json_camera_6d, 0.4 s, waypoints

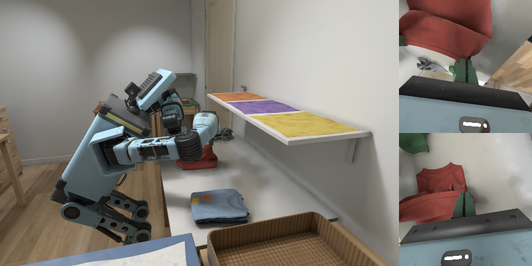R 66 57 1287, 9 63 77, 98 -18 3, 3. L -102 69 1269, 19 62 77, -97 24 4, 3. Base. Camera 598, -1 -95 -33
{"right": {"position": [0.066, 0.057, 1.287], "rotation": [-0.160, -0.751, 0.641, 0.983, -0.183, 0.032], "gripper": 0.003}, "left": {"position": [-0.102, 0.069, 1.269], "rotation": [0.161, 0.750, -0.642, -0.969, 0.243, 0.040], "gripper": 0.003}, "base": [0.000, 0.000, 0.000]}

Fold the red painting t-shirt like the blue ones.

{"right": {"position": [0.066, 0.057, 1.287], "rotation": [-0.160, -0.751, 0.641, 0.983, -0.183, 0.032], "gripper": 0.005}, "left": {"position": [-0.102, 0.069, 1.269], "rotation": [0.161, 0.750, -0.642, -0.969, 0.243, 0.041], "gripper": 0.004}, "base": [-0.001, -0.018, 0.000]}
